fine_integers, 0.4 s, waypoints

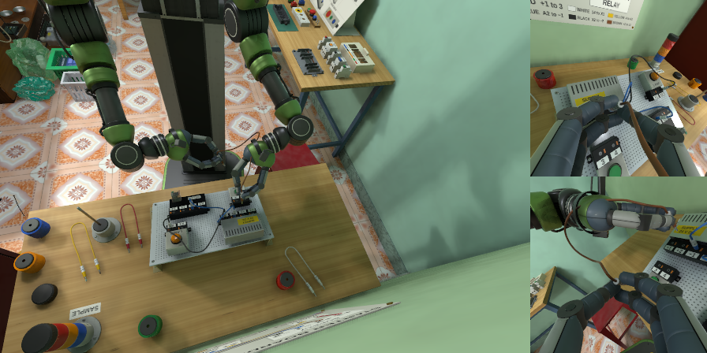R 301 96 174, 11 93 -35, 88 -26 -41, 0, tips 0 -6 145, 12 9 145, -12 0 143. L 424 167 179, 74 -43 -51, -39 -90 19, 0, tips 0 7 143, 12 -8 146, -12 0 143. Base. Camera 733 119 801, -49 16 -86, 9 99 13
30072,9637,17411,-17700,-9673,-8167,0,0,-610,14548,1152,921,14540,-1152,35,14342,42425,16740,17880,24280,-3684,12963,0,0,692,14339,1151,-847,14642,-1151,-11,14314,0,0,0

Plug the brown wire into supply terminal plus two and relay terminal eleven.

26619,10152,13357,-16570,-10769,-8787,0,0,866,13855,1151,-887,13636,-1152,-577,13978,42699,17063,15873,24247,-3788,13227,44,0,-356,13890,1151,1053,13642,-1151,689,14014,11,6,1
